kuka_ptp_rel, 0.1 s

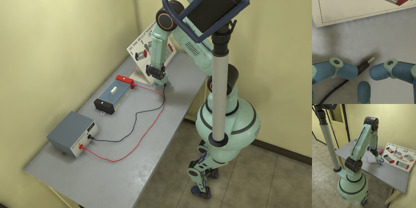R joints 1 33 131 89 -31 39, 391 -138 36, 16 -52 -84, -69 -67 28, 17, tips 0 -18 131, 14 8 130, -14 8 130. Torso joints 310. Base. Camera -191 844 1078, 38 -56 -74, -88 -47 -9

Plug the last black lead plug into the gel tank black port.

PTP_REL {A1 0.38, A2 1.24, A3 -0.16, A4 -2.18, A5 -0.03, A6 2.11}
GRIP(23.1)
